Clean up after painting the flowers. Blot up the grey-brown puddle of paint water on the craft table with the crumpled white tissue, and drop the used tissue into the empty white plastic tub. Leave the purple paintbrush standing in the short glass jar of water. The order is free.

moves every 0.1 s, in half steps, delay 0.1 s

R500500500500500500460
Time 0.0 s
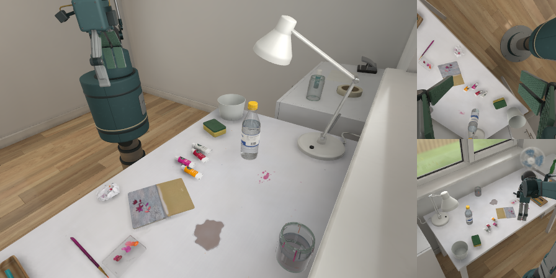C534 R420557432500600500486500599164e370400557

R498510493500496500460
R497526479500488500460
R495542465500482500460
R493552458500478500460
R491560451500472500460
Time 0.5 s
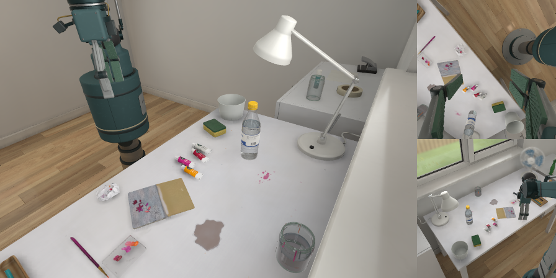C534 R419566425500600500473500596124e375400545

R490568446500468500460
R490574440499468502500
R490574440499466502500
R490574440499466502500
R490574440499466502500
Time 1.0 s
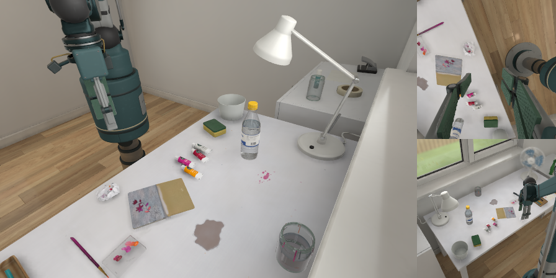C534 R416587409501600500444500583084e383405515

R491572441499468502500
R490570443499470502500
R489566447499470502500
R493562452499474502500
R493556461499482502500
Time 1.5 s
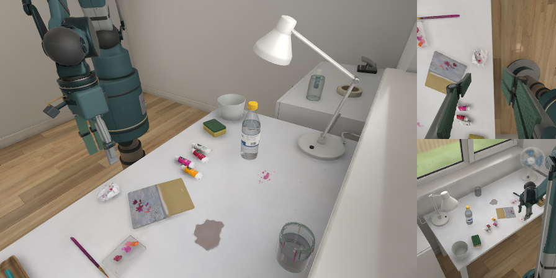C534 R414607394500600501422500562084e389415488

R495550465
R496544471
R495538475
R495530481
R497524485
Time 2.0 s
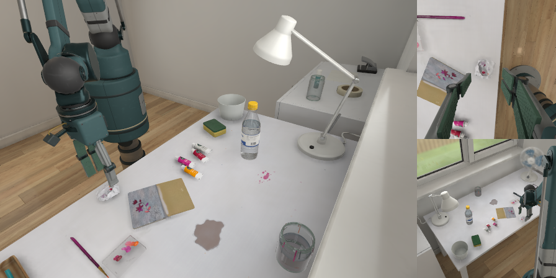C534 R413619386500600500420500560084e391423474

R499516492
hold
R501500498
hold
R500500500
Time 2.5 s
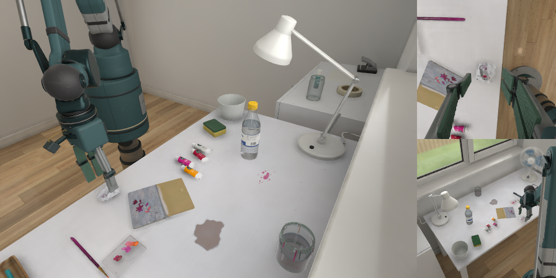C534 R413621384500600500420500560084e392425472

R500508500
R500524500
R501532498
R501530498
R500520500
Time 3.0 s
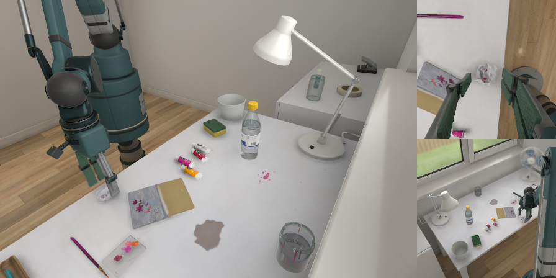C534 R413627384500600500420500560084e393428467

R500508500
hold
hold
hold
R500504500
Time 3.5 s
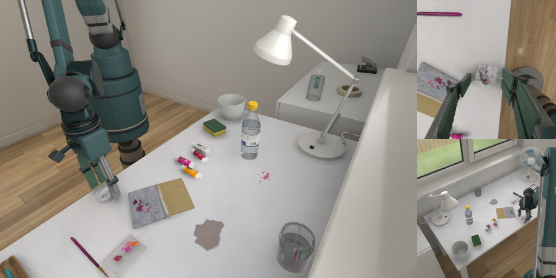C534 R413628384500600500420500560084e393429466

R500508500
R500510500
R500510500
R500512500
R500512500
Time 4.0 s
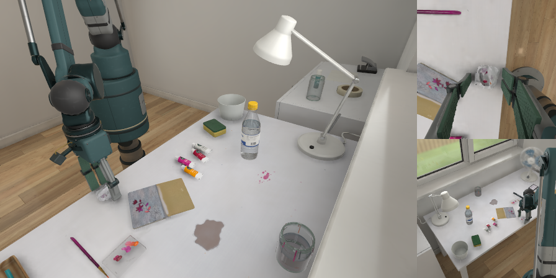C534 R413630384500600500420500560084e394430464

R500500500
hold
hold
hold
hold
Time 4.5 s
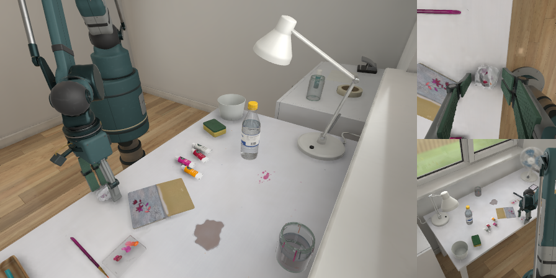C534 R413630384500600500420500560084e394430464

hold
R499500502500500500460
R499498502500500500460
R500494500500500500460
hold
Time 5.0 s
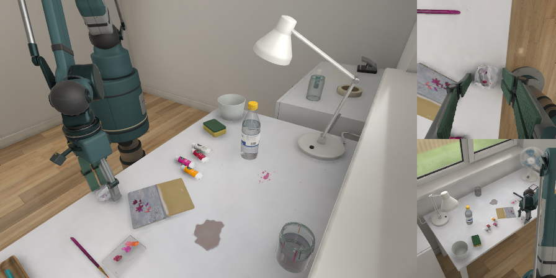C534 R413630384500600500420500560072e393430465

R500496500500500500464
hold
hold
hold
R500498500
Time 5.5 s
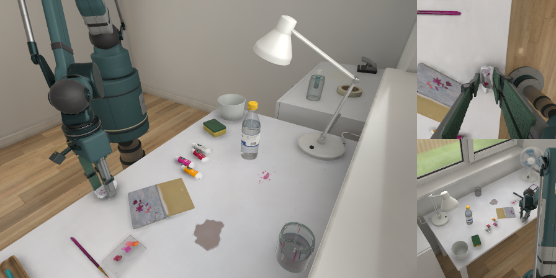C534 R413629384500600500420500560036e393430465

R505480497
R512460495
R525446489
R539444481
R561456470
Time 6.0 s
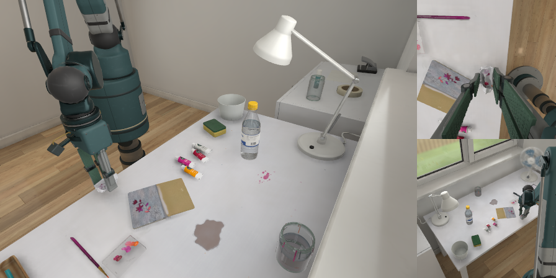C534 R418618382500600500420499560036e394425472

R579472461
R588488456
R592496457
R594500455
R592502454
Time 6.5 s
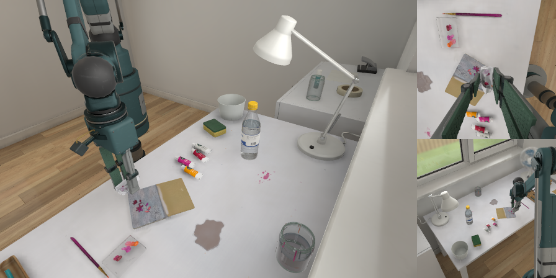C534 R442614371498600501420498560036e404429470

R593502453
R592502454
R592500454
R594500455
R591502456
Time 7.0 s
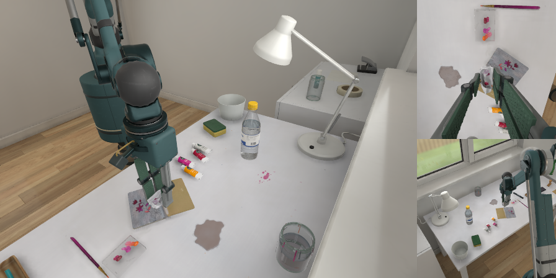C534 R468614358498600501420498560036e416438463

R587504457
R579510461
R572520466
R557532472
R543540479
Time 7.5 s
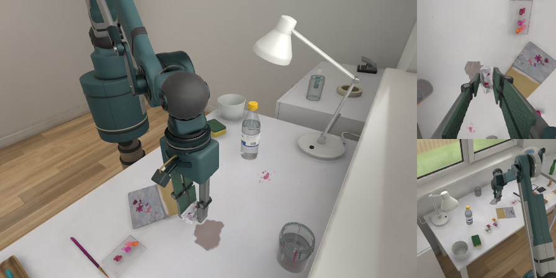C534 R488618349498600501420498560036e427449456

R530542486
R518542491
R509536495
R507526495
R504514498
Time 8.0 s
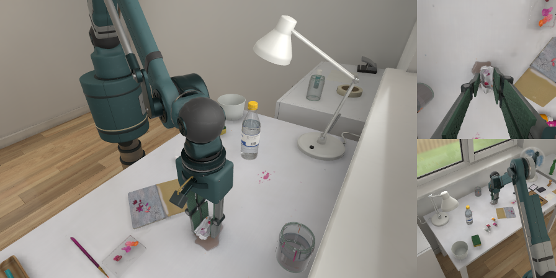C534 R493628347500600500420500560036e431456452

hold
hold
hold
R500500500500500500526
hold
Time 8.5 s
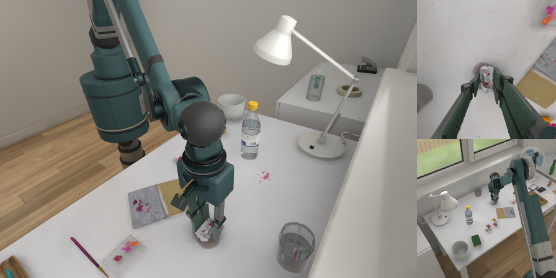C534 R493629347500600500420500560036e432456451

hold
hold
hold
hold
hold
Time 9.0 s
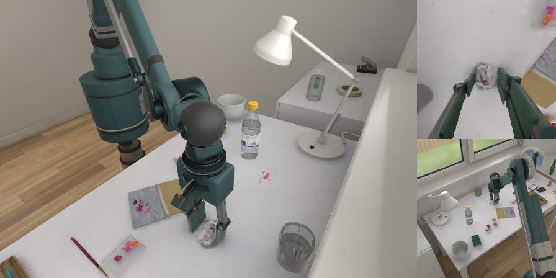C534 R493629347500600500420500560062e432457451

hold
hold
hold
R500498500
R498488499
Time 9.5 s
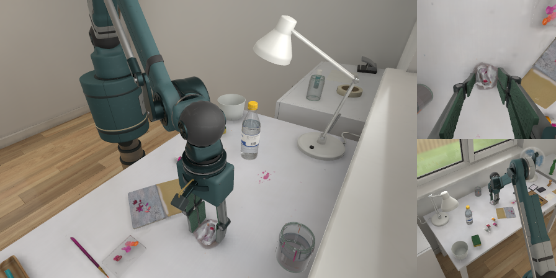C534 R493629347500600500420500560062e432456451

R498476499
R500472500
R502474501
R500484500
hold
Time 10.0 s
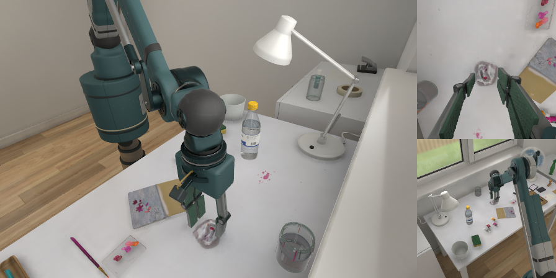C534 R493622347500600500420500560062e430453454

hold
hold
R500500500500500500460
R500500500500500500460
R500500500500500500460
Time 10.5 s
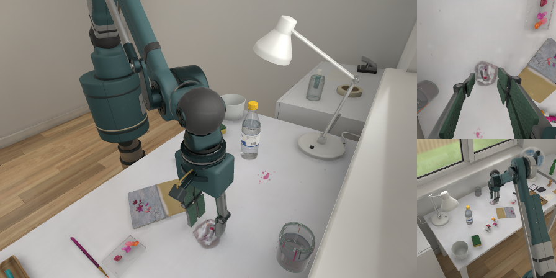C534 R493623346500600500420500560062e430453454

hold
hold
hold
hold
hold
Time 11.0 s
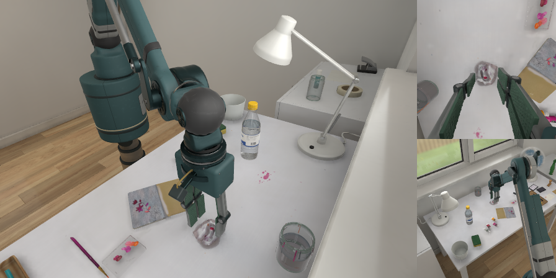C534 R493623346500600500420500560051e430453454

R500500500500500500460
R500500500500500500476
hold
hold
hold
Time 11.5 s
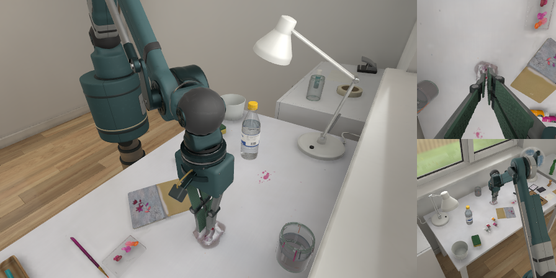C534 R493623346500600500420500560005e430453454

hold
R500518500
R497536500
R497534500
R500522500
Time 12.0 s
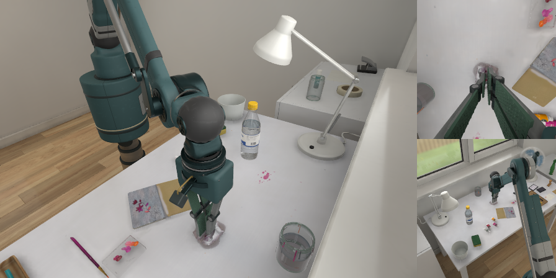C534 R493628347500600500420500560005e431456452

R501514498
R500508500
hold
R500502500
hold
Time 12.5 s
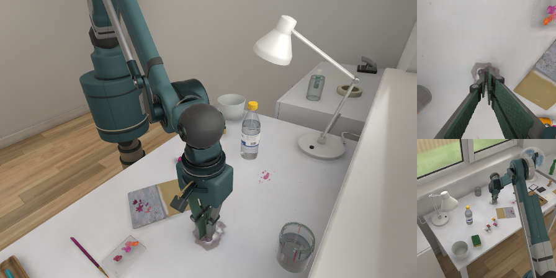C534 R493630346500600500420500560004e432457451

hold
hold
hold
hold
hold
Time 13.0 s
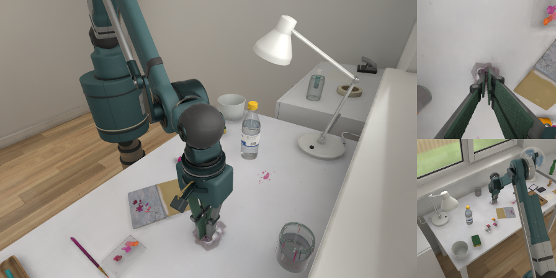C534 R493630346500600500420500560004e432457451

hold
R490502502
R481502505
R482502509
R491502514
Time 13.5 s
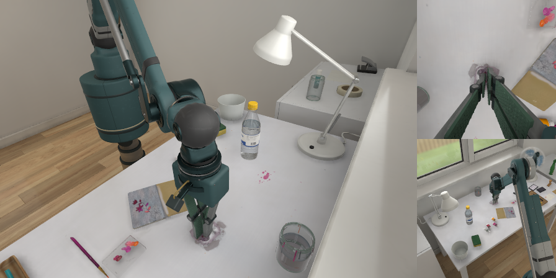C534 R490630347500600500420500560004e430456451

R500502518
R509502518
R517502514
R520502511
R522502502
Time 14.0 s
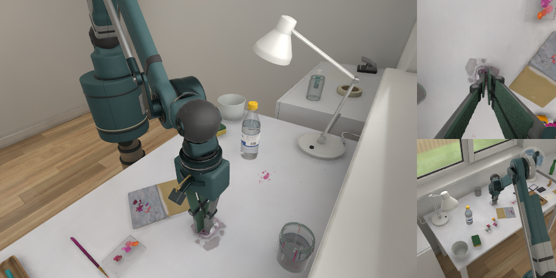C534 R493630351500600500420500560005e432455453

R521502494
R520502488
R520502488
R520502485
R516502484
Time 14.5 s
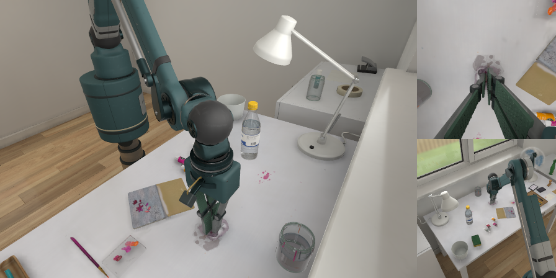C534 R498630349499600500420499560004e434458452

R508502481
R501502477
R494502479
R490502481
R486502483
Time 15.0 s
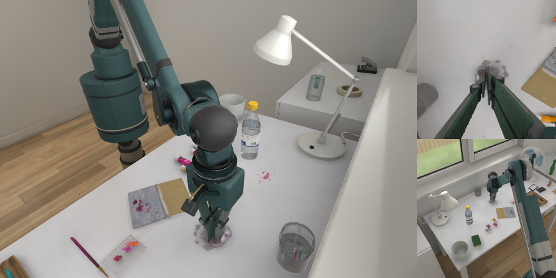C534 R498630344500600500420500560004e434460449

R483502486
R483502496
R482502506
R487502515
R495502519
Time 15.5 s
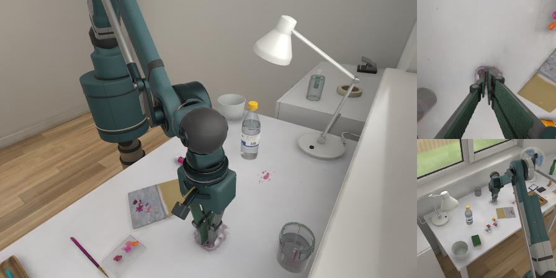C534 R494630343500600500420500560004e432459450

R503502521
R509502520
R513502521
R515502520
R515502520
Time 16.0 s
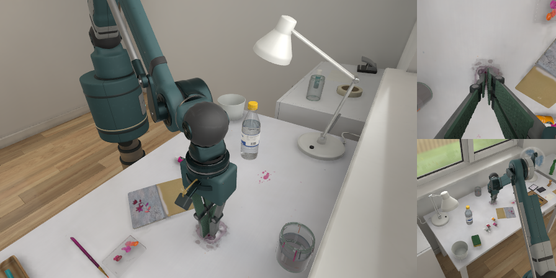C534 R496630349500600500420500560004e433457452

R515502520
R515502520
R516502518
R516502518
R513502519
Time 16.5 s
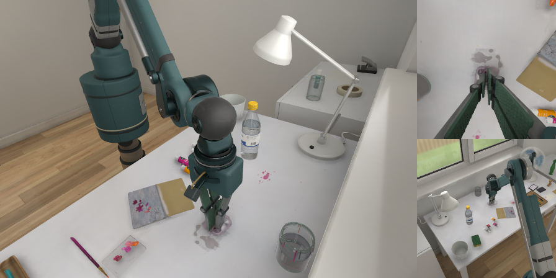C534 R500630354500600500420500560004e435456454

R513502519
R515502520
R518502520
R516502518
R513502519
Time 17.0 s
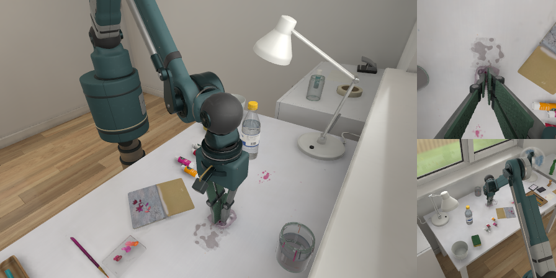C534 R504630359500600500420500560004e437454457

R513502519
R515502520
R513502519
R508502512
hold
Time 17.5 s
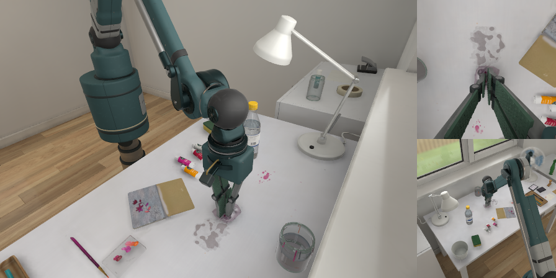C534 R506630363500600500420500560004e439454459

hold
hold
R502492501
R502480501
R504476498
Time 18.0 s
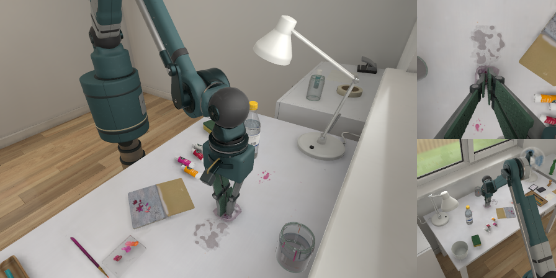C534 R507628363500600500420500560005e438452460

R508480494
R512488492
R512494492
R508500494
hold
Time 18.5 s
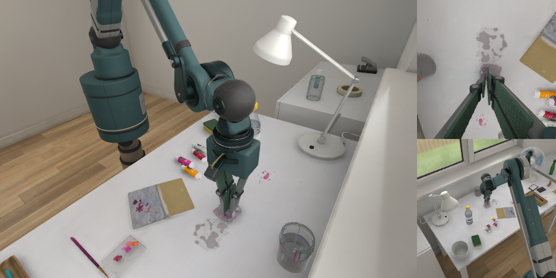C534 R509625361500600500420500560005e438452460

hold
hold
R500510500
R500520500
R500522500
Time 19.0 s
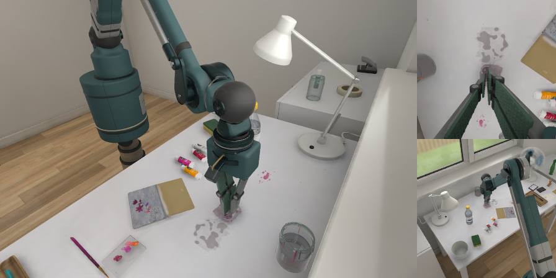C534 R509627361500600500420500560005e439454459

R500516500
R500512500
R498508499
R497504495
R493502489
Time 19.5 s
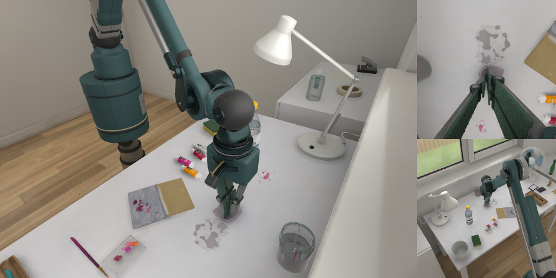C534 R509630361500600500420500560005e440455458

R492502488
R492502488
R492502488
R492502488
R492502488
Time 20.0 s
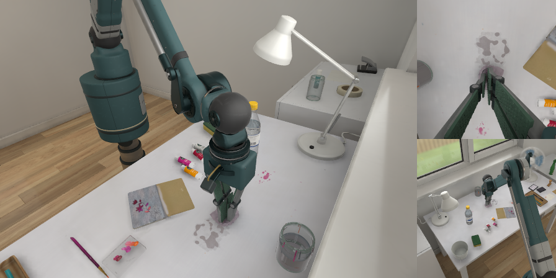C534 R507630358500600500420500560004e438456456

R492502488
R492502488
R492502488
R492502488
R492502488
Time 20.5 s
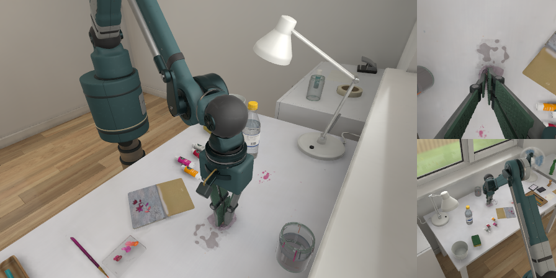C534 R505630354500600500420500560004e437457455

R490502487
R490502487
R492502488
R493502489
R492502488
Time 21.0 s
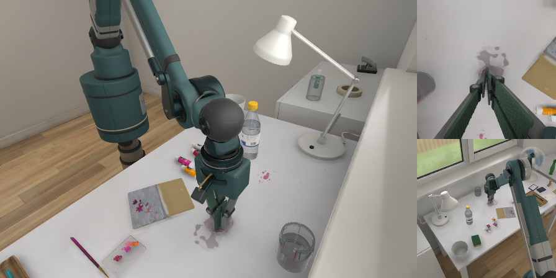C534 R502630351500600500420500560004e436458453

R492502488
R492502488
R492502488
R490502487
R492502488
